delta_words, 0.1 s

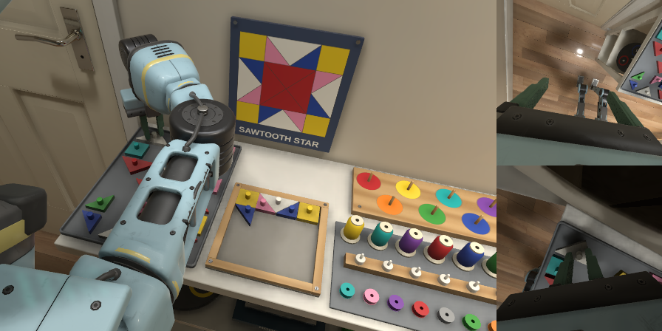R -204 548 660, -1 100 0, 90 1 44, 23. L -542 338 476, 0 100 0, 99 0 -14, 110. Camera 579, 4 70 71, 100 -6 0

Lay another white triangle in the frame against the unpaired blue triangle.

R down 2 L right 0 tipaway 0
